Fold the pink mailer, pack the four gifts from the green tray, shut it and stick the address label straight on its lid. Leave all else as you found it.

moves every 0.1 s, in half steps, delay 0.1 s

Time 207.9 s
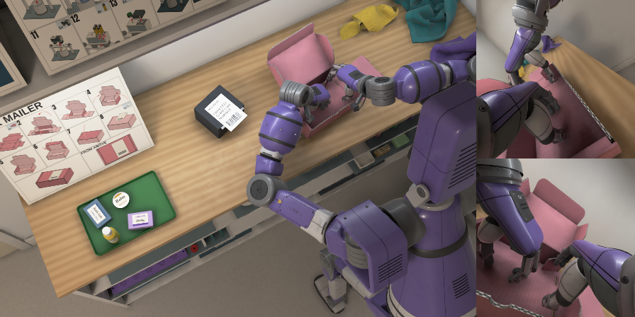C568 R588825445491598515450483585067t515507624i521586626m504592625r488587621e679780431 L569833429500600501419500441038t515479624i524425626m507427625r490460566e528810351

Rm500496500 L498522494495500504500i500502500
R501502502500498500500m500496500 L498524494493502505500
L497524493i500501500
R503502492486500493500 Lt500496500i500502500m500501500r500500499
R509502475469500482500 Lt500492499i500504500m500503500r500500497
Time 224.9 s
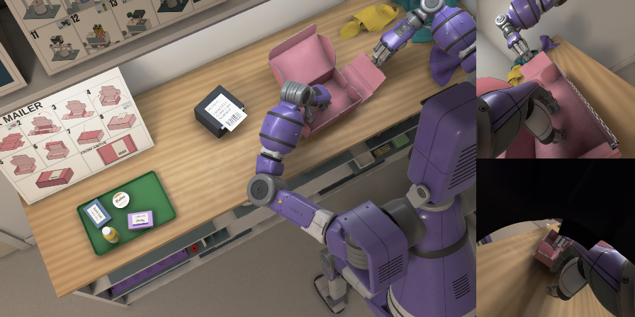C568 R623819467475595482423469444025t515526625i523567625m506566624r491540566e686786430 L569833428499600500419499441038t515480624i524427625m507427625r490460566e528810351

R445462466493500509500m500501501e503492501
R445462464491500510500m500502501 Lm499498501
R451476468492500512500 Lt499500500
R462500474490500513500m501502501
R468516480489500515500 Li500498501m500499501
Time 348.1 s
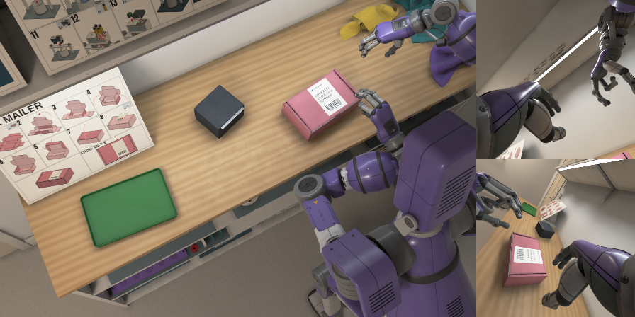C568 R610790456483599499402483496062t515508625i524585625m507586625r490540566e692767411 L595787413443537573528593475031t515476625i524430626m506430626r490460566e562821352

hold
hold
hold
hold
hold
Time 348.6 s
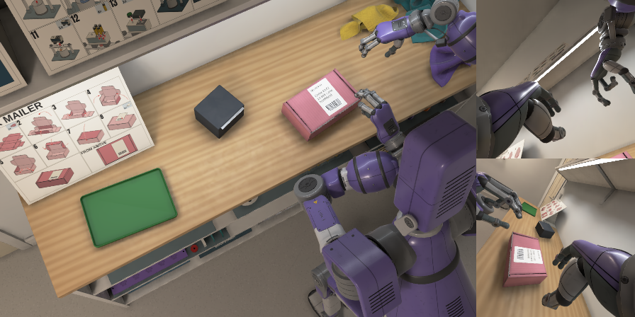C568 R610790456483599499402483496062t515508625i524585625m507586625r490540566e692767411 L595787413443537573528593475031t515476625i524430626m506430626r490460566e562821352

done
